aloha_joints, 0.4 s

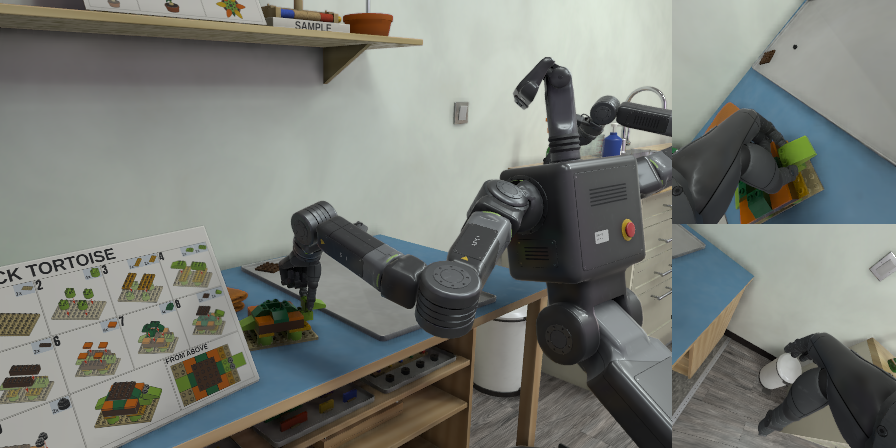R joints 68 124 -26 132 112 -67 24, 319 -388 1003, 0 0 -100, 100 0 0, 96, tips 15 -12 123, 21 106 124, 4 106 125, -13 107 122, -28 104 102. L joints 133 123 -106 114 94 -72 -24, 314 528 812, 0 0 -100, -97 26 0, 14, tips 15 -27 124, 15 -66 125, 7 -45 62, -10 -43 56, -22 -42 51. Torso joints 151. Base. Camera -657 1149 1254, 79 -57 -23, -58 -81 0
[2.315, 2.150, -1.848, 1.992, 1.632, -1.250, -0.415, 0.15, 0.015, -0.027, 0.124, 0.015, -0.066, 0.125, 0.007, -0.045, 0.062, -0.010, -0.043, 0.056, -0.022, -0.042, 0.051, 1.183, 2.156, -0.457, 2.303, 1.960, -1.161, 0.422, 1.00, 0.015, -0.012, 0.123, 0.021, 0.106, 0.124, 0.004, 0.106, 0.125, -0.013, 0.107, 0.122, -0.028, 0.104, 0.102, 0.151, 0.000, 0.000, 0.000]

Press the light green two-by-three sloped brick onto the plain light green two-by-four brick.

[2.310, 2.149, -1.833, 2.002, 1.631, -1.256, -0.394, 0.00, 0.020, -0.059, 0.111, 0.020, -0.035, 0.112, 0.007, -0.045, 0.063, -0.010, -0.043, 0.056, -0.022, -0.042, 0.051, 1.185, 2.158, -0.458, 2.303, 1.961, -1.162, 0.421, 1.00, 0.015, -0.012, 0.123, 0.021, 0.106, 0.124, 0.004, 0.106, 0.125, -0.013, 0.107, 0.122, -0.028, 0.104, 0.102, 0.151, 0.000, 0.000, 0.000]
